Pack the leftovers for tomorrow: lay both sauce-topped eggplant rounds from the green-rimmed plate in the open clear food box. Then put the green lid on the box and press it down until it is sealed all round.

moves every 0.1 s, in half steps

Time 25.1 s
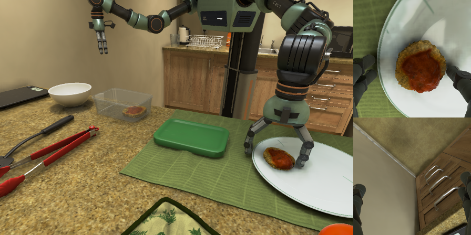C526 R402539538500600500541500409126t500425646i512574647m488574647e470508570 L560573352501600500588499453099t500558646i512441647m488442647e601505420

L497502508t500498500i500502500m500502500
L495498506t500498500i500499500m500499500
L495496506t500497500i500503500m500503500
L495496506
L497496508t500497500i500504500m500504500
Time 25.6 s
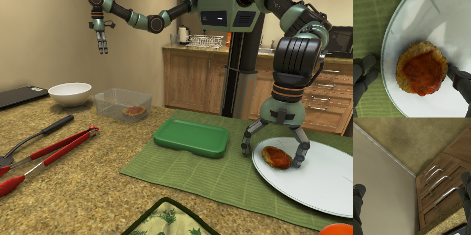C526 R402539538500600500541500409126t500425646i512574647m488574647e470508570 L558574353501600500588499452096t500557646i512443647m488444647e600506420

L497496508i500504500m500504500
L495496506t500494500i500504500m500505500
L495496506t500492500i500504500m500504500
L495496506t500494500i500504500m500505500
L495496506t500494500i500505500m500505500
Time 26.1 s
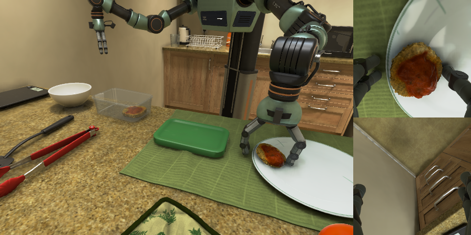C526 R402539538500600500541500409126t500425646i512574647m488574647e470508570 L557574354501600500588499453083t500549646i512449647m488450647e600506420

L495498506t500493500i500508500m500505500
L497498508i500505500m500505500
L497496508498500499500t500494500i500505500m500505500
L497496508i500505500m500505500
L495496506t500494500i500505500m500505500
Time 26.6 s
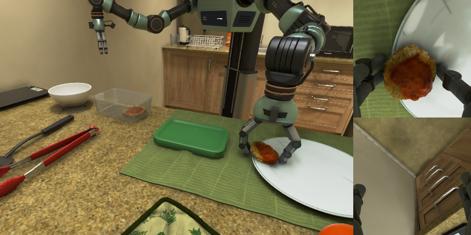C526 R402539538500600500541500409126t500425646i512574647m488574647e470508570 L555574355502600499588498452067t500542646i512457647m488457647e600507421

L495496506i500505500m500505500
L495496506498500499500t500495500i500505500m500505500
L495496506498500496500t500496500i500505500m500505500
L495496506496500495500t500494500i500505500m500505500
L494496508496500495500i500505500m500505500
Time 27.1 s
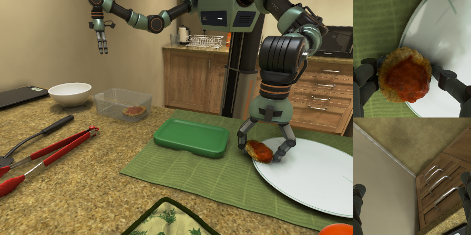C526 R402539538500600500541500409126t500425646i512574647m488574647e470508570 L554573355504600498588496453053t500535646i512464647m488464647e598508421

L497496508498500493500t500494499i500505500m500505500
L495494506496500492500i500505500m500505500
L495494506494500491500t500495500i500505500m500505500
L494490508493500490500i500505500m500505500
L495484506493500487500t500498500i500502500m500502500
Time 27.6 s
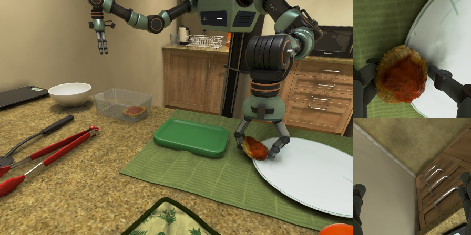C526 R402539538500600500541500409126t500425646i512574647m488574647e470508570 L552573356511599494587487453040t500529646i512471647m488471647e596510422

L495480506493500487500t500494498i500505499m500505499
L498480506494500488500t500490497i500507498m500507498
L499484504494500491500i500507498m500508498
L499488504496500492500t500493499i500506499m500506499
L498490506t500495499m500505499
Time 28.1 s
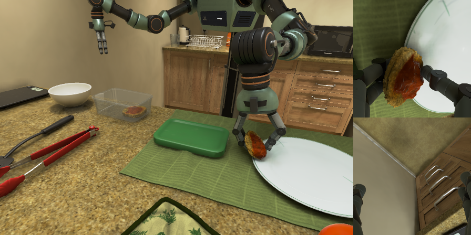C526 R402539538500600500541500409126t500425646i512574647m488574647e470508570 L551569357521597489585476454024t500520644i512478645m488478645e593512423

L498490506500500500500t500495500i500504500m500505500
L499492504t500496499i500504500
L499492504t500495499i500504499m500505499
L499490504t500495499i500504500m500506499
hold
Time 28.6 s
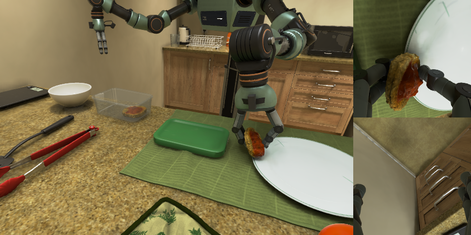C526 R402539538500600500541500409126t500425646i512574647m488574647e470508570 L550568357521597489585476454017t500516644i512482645m488481646e593512422

L502490504t500495499i500504500
L502490504i500504499m500505499
L503486502t500495499i500504499m500506499
L503480502i500504499
L502472504t500494498i500504499
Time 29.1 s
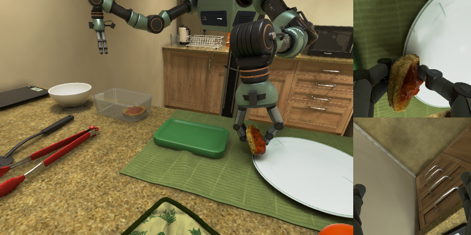C526 R402539538500600500541500409126t500425646i512574647m488574647e470508570 L551565357521597489585476454014t500515644i512484645m488483646e593511422

L502468504i500504499m500506498
L500476503t500494498i500504499
hold
hold
hold
hold
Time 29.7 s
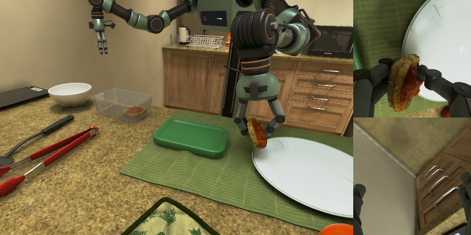C526 R402539538500600500541500409126t500425646i512574647m488574647e470508570 L550561357521597489585476454012t500514644i512485645m488484646e594509421

hold
L491490511498490503500i500504499
L477484520496478505500
L460476530494464508500m500505499
L449472534493454510500
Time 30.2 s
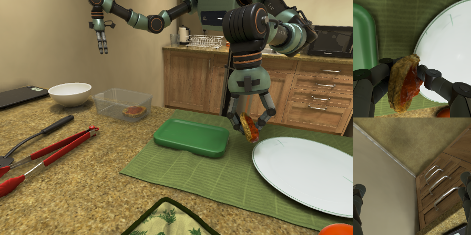C526 R402539538500600500541500409126t500425646i512574647m488574647e470508570 L544558361519598490593479472011t500513644i512486645m488484646e592510421

L442472536491448511500t500494498m500505499
L436476537493444512500
L435480536492444514500
L434486537491444516500i500504499m500506498
L435490536491446516500
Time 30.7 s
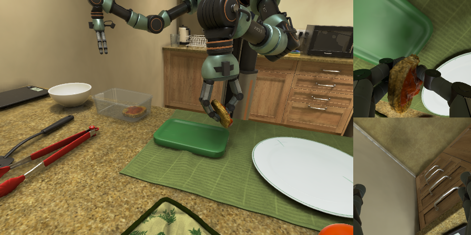C526 R402539538500600500541500409126t500425646i512574647m488574647e470508570 L527554370512599491597490521010t500513644i512486645m488485646e582515424

L434490533491446516500
L432492533491446516500
L432492533492446517500
L433492535497446518500
L435492536498444519500
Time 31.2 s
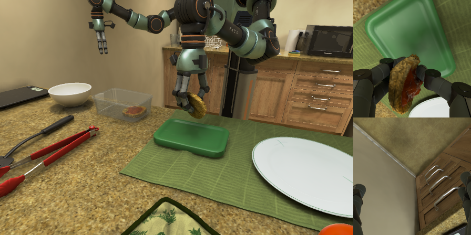C526 R402539538500600500541500409126t500425646i512574647m488574647e470508570 L509552378502599489576505565009t500513644i512487645m488486646e570519428

L436492537499444517500
L435490539501444516500
L435490539505446514500
L436492541506444512500t500494498
L436490544507444513500
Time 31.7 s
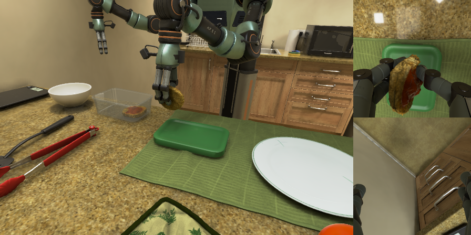C526 R402539538500600500541500409126t500425646i512574647m488574647e470508570 L491551388495600492534510593009t500512644i512487645m488486646e557521434

L438488545507444513500
L439488547510444510500i500504499
L441490548512446507500
L442490549514446505500
L441490551513444503500
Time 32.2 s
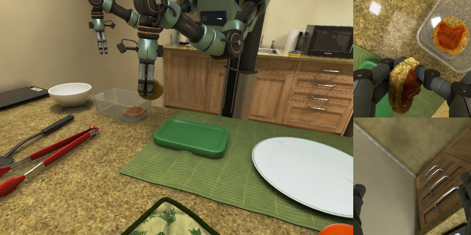C526 R402539538500600500541500409126t500425646i512574647m488574647e470508570 L475549400491600498485500599008t500512644i512487645m488486646e544520441

L441490548514444501500
L440492549514444501500
L442494549513444500500
L444494550512446501500
L443494552510444503500
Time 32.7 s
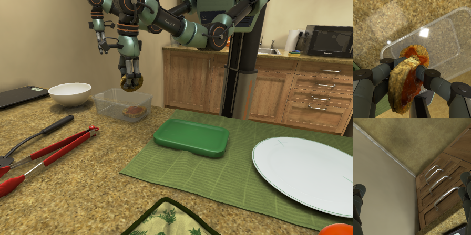C526 R402539538500600500541500409126t500425646i512574647m488574647e470508570 L459548413489599506439489578008t500512644i512487645m488486646e532514449

L444498550509444504500
L448498548509446504500
L453500545509452502500
L463500535507462500500
L477498523506476502500
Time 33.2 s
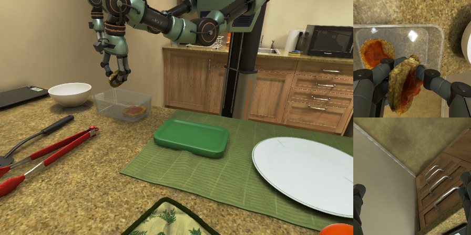C526 R402540539500600500541500409126t500425646i512574647m488574647e470508570 L446548424485599508413483546008t500512644i512487645m488486646e524511455

L490498513503488502500
hold
hold
hold
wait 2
L503498500
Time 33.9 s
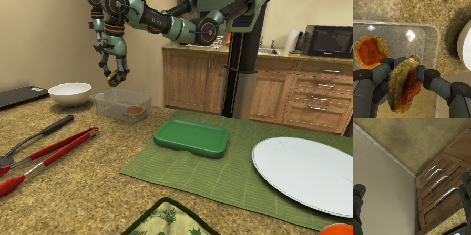C526 R402540539500600500541500409126t500425646i512574647m488574647e470508570 L445548425484598508412482543008t500512644i512488645m488486646e524510456

L504498498
hold
hold
hold
L496506499502500507500
L489518494506500512500
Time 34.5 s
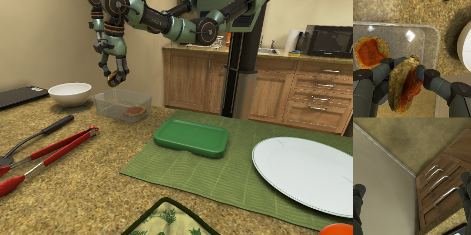C526 R402539539500600500541500409126t500425646i512574647m488574647e470508570 L445549424482598509412480543008t500512644i512488645m488486646e524510456

L487536490508500516500
L489552491506500515500
L495566496
L500566500
L502554504
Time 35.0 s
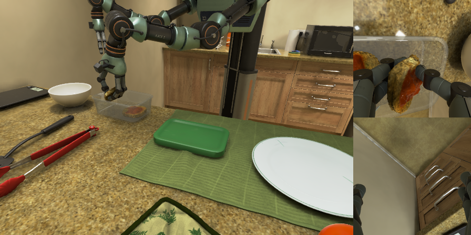C526 R402539538500600500541500409126t500425646i512574647m488574647e470508570 L442563422474596513414471542008t500512644i512488645m488486646e527513454

L502540504
L503530502
L503522502
L503512502t500501500i500498500m500500499
Lt500511501i500489501m500491501
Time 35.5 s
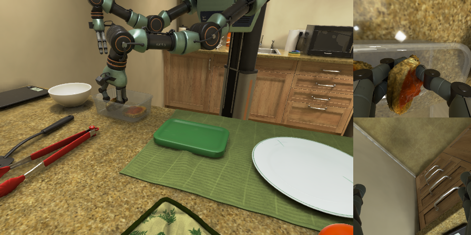C526 R402539539500600500541500409126t500425646i512574647m488574647e470508570 L442572422474596513414471542009t500512644i512487645m488485646e527514455

Lt500518501i500484501m500485501
Lt500517501i500486501m500486501
Lt500510500m500490500
Lt500504500m500496500
Lm500499500
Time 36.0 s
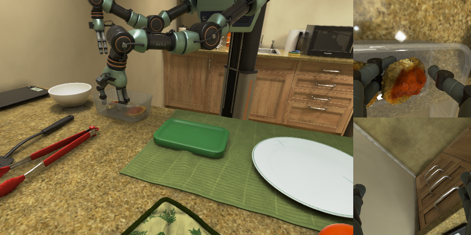C526 R402539539500600500541500409126t500425646i512574647m488574647e470508570 L442572422474596513414471542044t500531645i512470647m488469647e527514455

Lm500501500
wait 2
L511488499t500503500i500497500m500498500
L520478493t500504500i500495500m500496500
L524468491t500506500i500493500m500494500
L523456493502500501500t500504500i500496500m500497500
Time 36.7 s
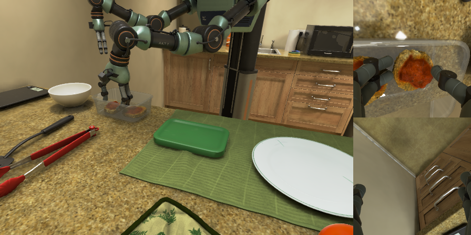C526 R402539538500600500541500409126t500425646i512574647m488574647e470508570 L445567421474596513414471542053t500536645i512465647m488465647e529516454

L522440494t500510500i500490500m500490500
L524430491500502500500t500504500i500496500m500496500
L539434479494516498500t500510500i500490500m500490500
L558446464487532497500t500516500i500484500m500484500
L573472450484544498500t500520501i500477500m500477500
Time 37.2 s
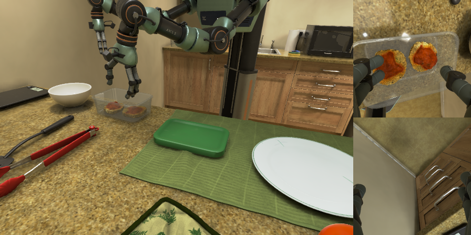C526 R402540539500600500541500409126t500425646i512574647m488574647e470508570 L455552415476596511421474556085t500552646i512449647m488449647e534517449

L585490442482554497500t500526500i500474500m500477500
L589500440482558494500t500516500i500485500m500481499
L591504441482560494500t500508500i500490499
L588506444482558494500t500505499
L589506447483558492500
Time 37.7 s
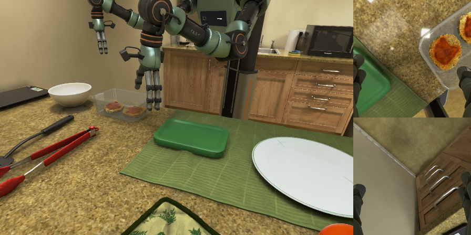C526 R402539538500600500541500409126t500425646i512574647m488574647e470508570 L478553398485599505460489591126t500574646i512427647m488426646e548521439

L589508447485558493500i500499500
L591512446486560492500
L590516448487558490500
L590518448487560490500
L581520454490556490500
